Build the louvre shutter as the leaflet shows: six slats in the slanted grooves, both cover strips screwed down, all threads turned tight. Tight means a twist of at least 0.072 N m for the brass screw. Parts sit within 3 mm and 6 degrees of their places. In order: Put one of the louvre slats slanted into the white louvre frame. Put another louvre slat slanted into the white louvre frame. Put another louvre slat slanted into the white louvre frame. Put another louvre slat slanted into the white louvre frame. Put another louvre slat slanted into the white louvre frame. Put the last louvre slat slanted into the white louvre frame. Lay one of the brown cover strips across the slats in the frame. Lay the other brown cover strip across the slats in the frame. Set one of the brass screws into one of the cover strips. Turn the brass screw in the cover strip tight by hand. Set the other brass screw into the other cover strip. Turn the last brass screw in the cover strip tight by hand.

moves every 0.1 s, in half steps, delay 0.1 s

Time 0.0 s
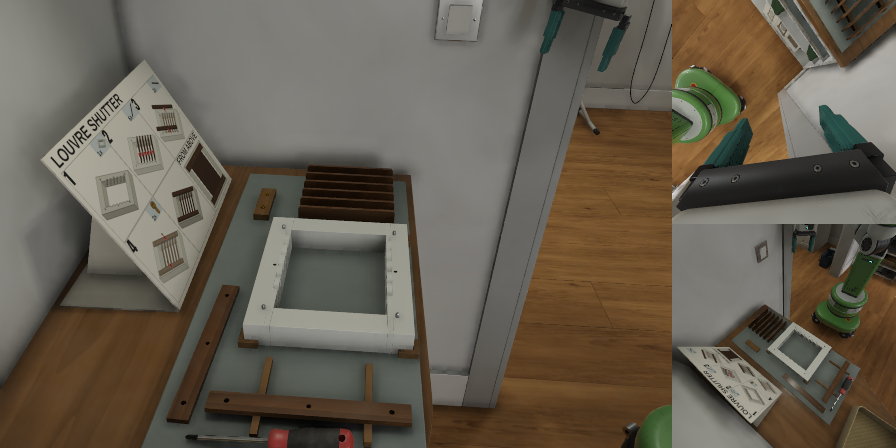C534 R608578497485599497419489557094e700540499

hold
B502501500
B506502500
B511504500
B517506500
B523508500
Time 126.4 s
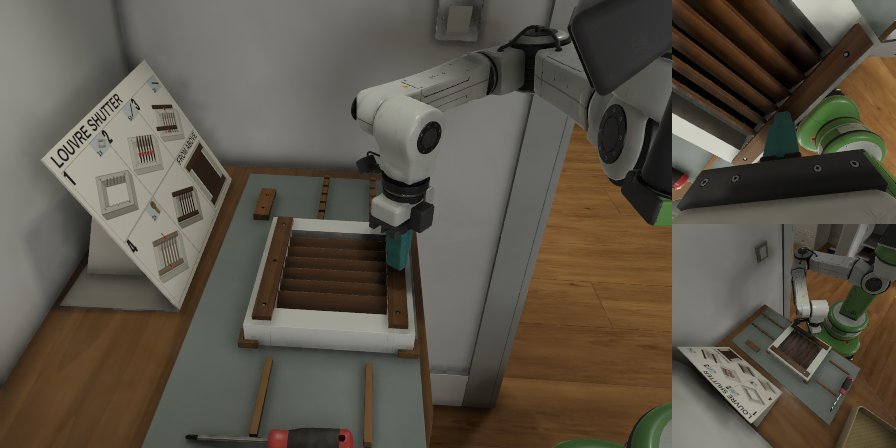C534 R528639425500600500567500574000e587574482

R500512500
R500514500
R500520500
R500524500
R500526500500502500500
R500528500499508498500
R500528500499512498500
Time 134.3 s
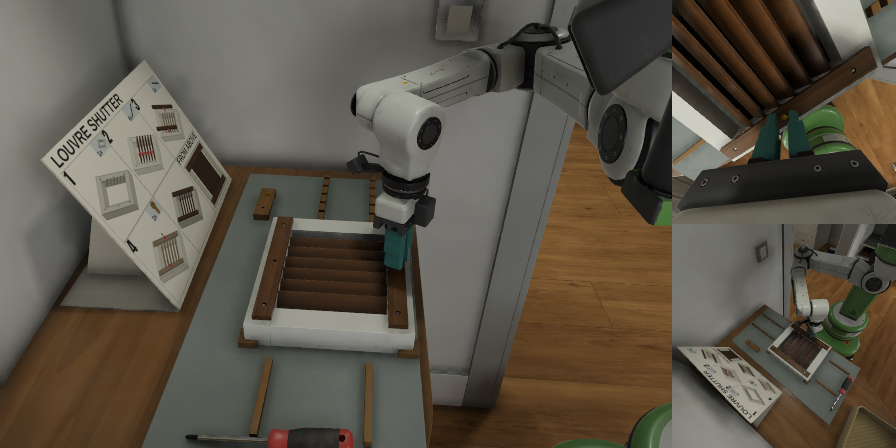C534 R528637425500600500542500591016e587572482

R502516499
R502518499
R501514502
R501508502
hold
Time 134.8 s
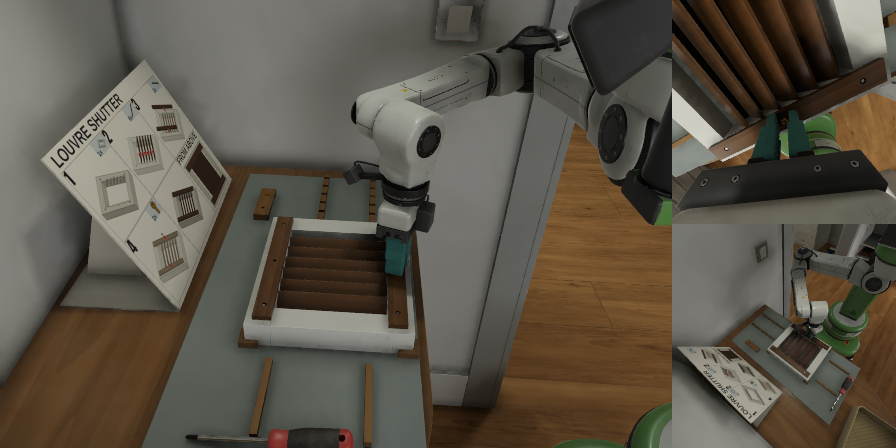C534 R528640424500600500538500592016e587574482

R500506500500500500500
R500506500500500500484
hold
hold
hold
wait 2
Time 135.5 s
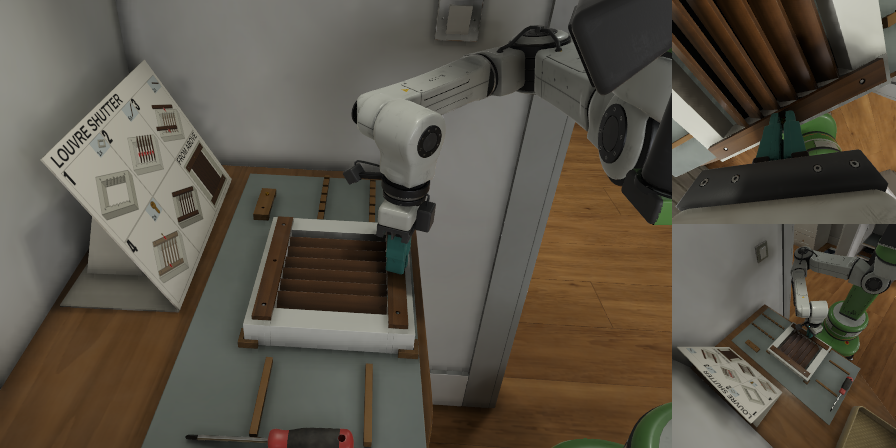C534 R528640425500600500538500592008e587574482

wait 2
R500506500500508500500
R500506500500516500500
R500506500500520500500
R500506500500520500500
R500506500500516500500
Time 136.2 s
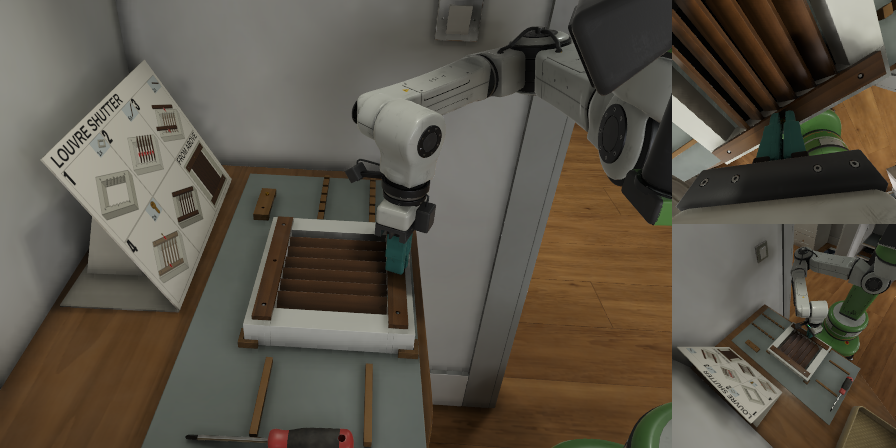C534 R528640425500600500546500589008e587574482

R500500500500500500500
hold
hold
hold
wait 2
R500500500500508500500
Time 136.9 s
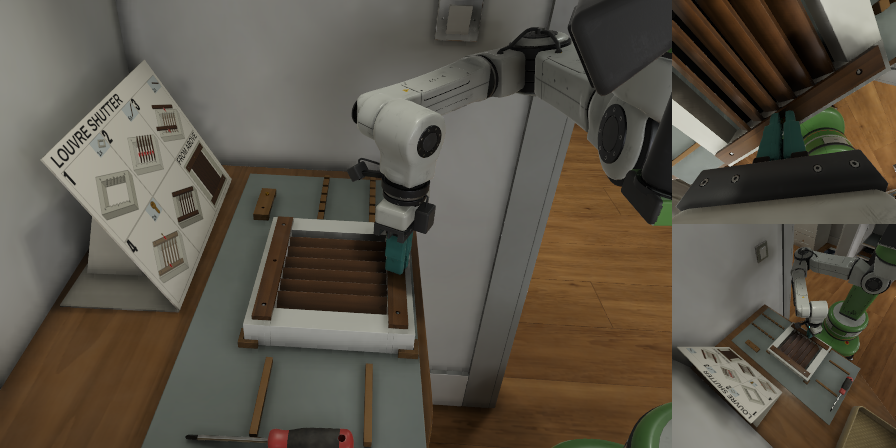C534 R528640425500600500549500587008e587574482

R500500500500516500500
R500500500500520500500
R500500500500518500500
R500500500500514500500
R500500500500510500500
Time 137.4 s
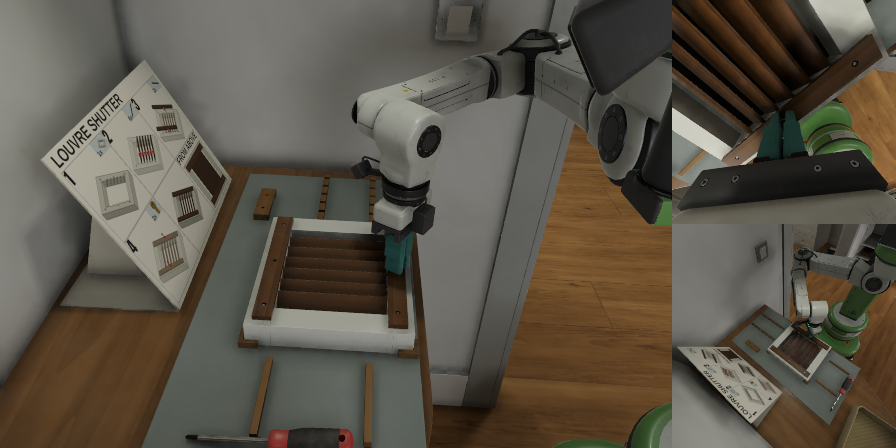C534 R528640425500600500560500580008e587575482

R500500500500508500500
R500500500500506500500
R500500500500506500500
R500500500500506500500
R500500500500508500500
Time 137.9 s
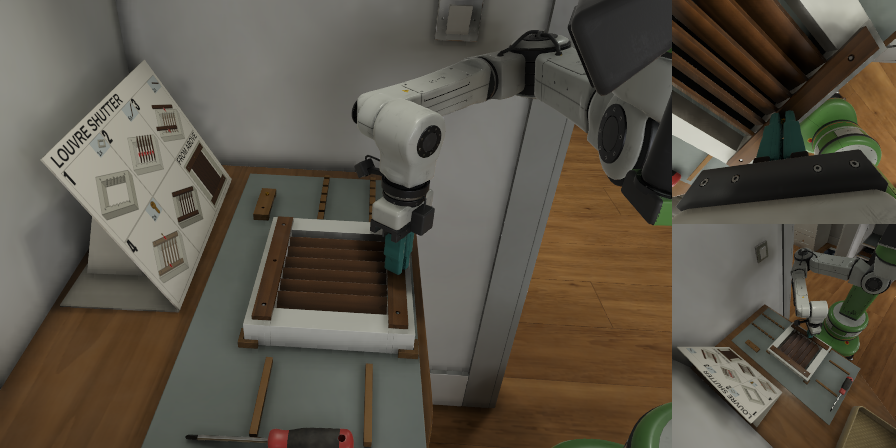C534 R528640425500600500565500576008e588576481

R500500500500508500500
R500500500500506500500
R500500500500506500500
R500500500500506500500
R500500500500508500500
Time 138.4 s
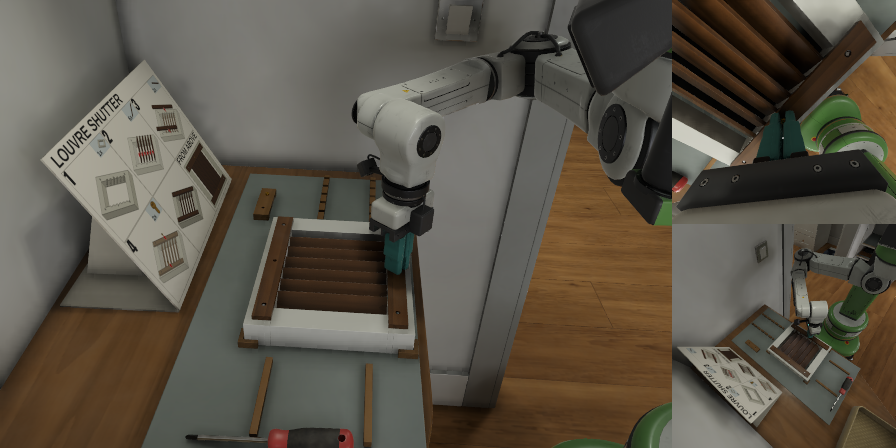C534 R528640425500600500569500572008e588576481

R500500500500512500500
R500500500500516500500
R500500500500514500500
R500500500500510500500
R502500499500508500500
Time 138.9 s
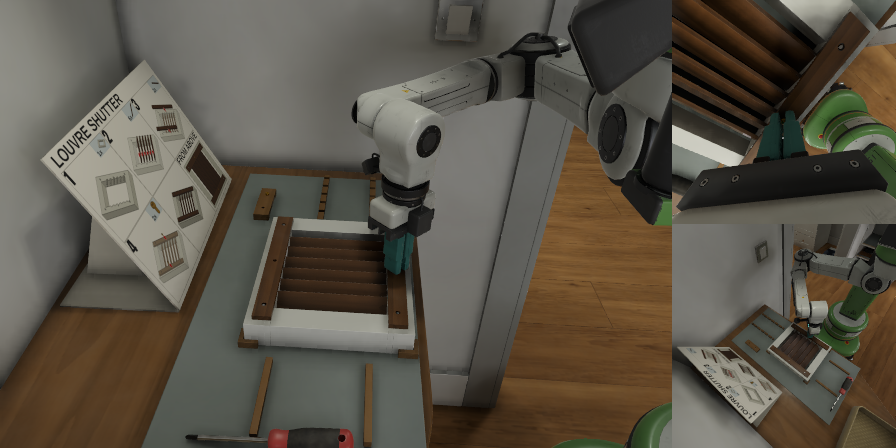C534 R528640425500600500576500565008e588577481

R502500499500506500500
R502500499500506500500
R502500499500508500500
R500500500500512500500
R500500500500516500500
